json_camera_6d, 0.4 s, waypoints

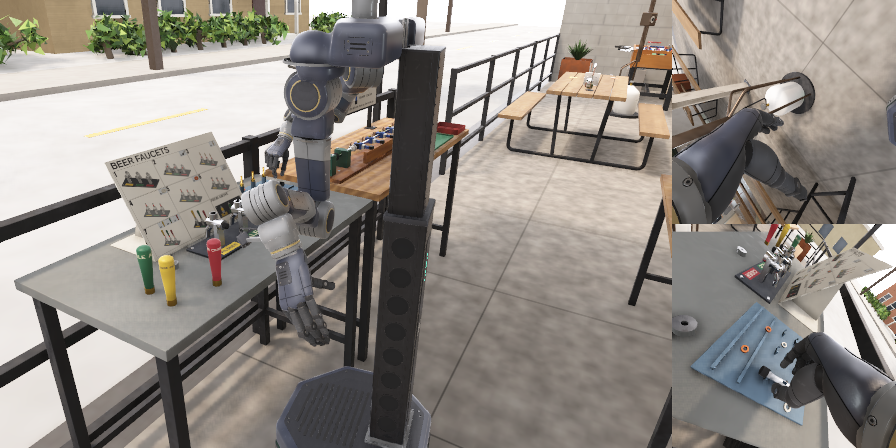R -223 -196 1908, -6 93 35, -51 27 -82, 14, tips 15 26 124, 15 68 125, 7 43 74, -10 40 66, -21 39 60. L -25 168 934, 67 55 51, 22 -80 56, 96, tips 15 12 123, 21 -106 124, 4 -106 125, -13 -107 122, -28 -104 102. Base. Camera 682, 3 -91 -42
{"right": {"position": [-0.223, -0.196, 1.908], "rotation": [0.859, 0.231, -0.457, -0.508, 0.275, -0.816], "gripper": 0.014, "thumb": [0.015, 0.026, 0.124], "index": [0.015, 0.068, 0.125], "middle": [0.007, 0.043, 0.074], "ring": [-0.010, 0.040, 0.066], "little": [-0.021, 0.039, 0.060]}, "left": {"position": [-0.025, 0.168, 0.934], "rotation": [-0.712, 0.262, 0.652, 0.222, -0.796, 0.563], "gripper": 0.096, "thumb": [0.015, 0.012, 0.123], "index": [0.021, -0.106, 0.124], "middle": [0.004, -0.106, 0.125], "ring": [-0.013, -0.107, 0.122], "little": [-0.028, -0.104, 0.102]}, "base": [0.000, 0.000, 0.000]}

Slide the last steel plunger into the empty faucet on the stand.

{"right": {"position": [-0.231, -0.167, 1.916], "rotation": [0.854, 0.245, -0.460, -0.516, 0.279, -0.810], "gripper": 0.015, "thumb": [0.015, 0.026, 0.124], "index": [0.015, 0.068, 0.125], "middle": [0.006, 0.043, 0.074], "ring": [-0.010, 0.040, 0.065], "little": [-0.021, 0.039, 0.060]}, "left": {"position": [-0.026, 0.169, 0.934], "rotation": [-0.711, 0.262, 0.652, 0.222, -0.796, 0.563], "gripper": 0.096, "thumb": [0.015, 0.012, 0.123], "index": [0.021, -0.106, 0.124], "middle": [0.004, -0.106, 0.125], "ring": [-0.013, -0.107, 0.122], "little": [-0.028, -0.104, 0.102]}, "base": [0.000, 0.000, 0.000]}
